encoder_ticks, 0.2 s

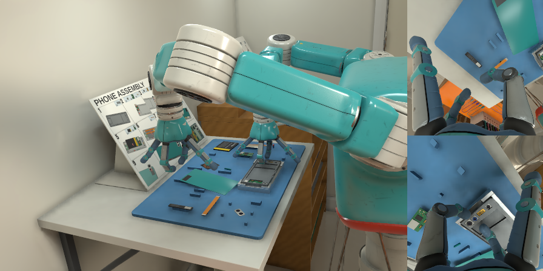R joints 100 42 -87 121 95 -75 9, 344 -78 31, 0 0 -100, 1 100 0, 26, tips 0 -20 111, 95 0 109, 0 20 111, -95 0 109. L joints 117 59 -104 98 -63 75 -37, 481 207 126, -1 0 -100, -2 -100 0, 26, tips 0 20 111, 94 0 110, 0 -20 111, -96 0 109. Torso joints 339. Base. Camera 83 892 480, 40 -85 -33, -91 -39 -9
3186,2524,1061,3421,3134,1195,2146,26,0,-20,111,95,0,109,0,20,111,-95,0,109,3374,2714,865,3160,1331,2905,1624,26,0,20,111,94,0,110,0,-20,111,-96,0,109,339,0,0,2048

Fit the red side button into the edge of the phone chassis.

3192,2533,1070,3423,3147,1187,2129,17,0,-15,111,96,0,109,0,15,111,-96,0,109,3374,2714,865,3161,1331,2905,1624,26,0,20,111,96,0,108,0,-20,111,-95,0,109,339,0,0,2048
